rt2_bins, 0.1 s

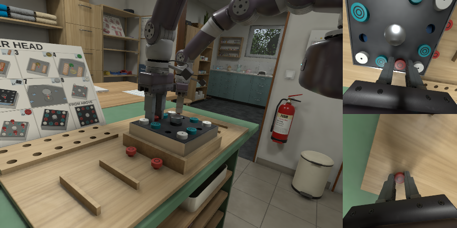R 585 -173 36, 1 1 -100, -58 81 0, 24. L 472 125 93, 0 -1 -100, -1 100 -1, 30. Base. Camera 121 534 262, 56 -78 -28, -80 -60 9

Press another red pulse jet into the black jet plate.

0 127 129 133 128 128 128 220 128 128 133 128 128 127 173 128 128 128
